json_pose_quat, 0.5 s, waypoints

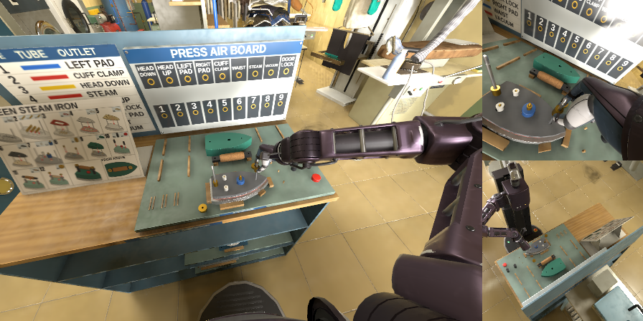R 463 -100 122, -2 32 -95, 100 7 0, 4, tips 12 27 104, 14 48 105, 6 37 53, -8 36 47, -18 35 43. Base. Head -6 47. Camera 130 -11 519, 68 -7 -73, -10 -99 0
{"arm": {"position": [0.463, -0.100, 0.122], "rotation": [0.120, -0.671, -0.723, -0.113], "gripper": 0.004, "thumb": [0.012, 0.027, 0.104], "index": [0.014, 0.048, 0.105], "middle": [0.006, 0.037, 0.053], "ring": [-0.008, 0.036, 0.047], "little": [-0.018, 0.035, 0.043]}, "base": [0.000, 0.000, 0.000], "head": [-0.105, 0.821]}

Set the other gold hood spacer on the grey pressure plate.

{"arm": {"position": [0.463, -0.100, 0.078], "rotation": [0.139, -0.668, -0.719, -0.131], "gripper": 0.000, "thumb": [0.014, 0.044, 0.098], "index": [0.017, 0.031, 0.098]}}
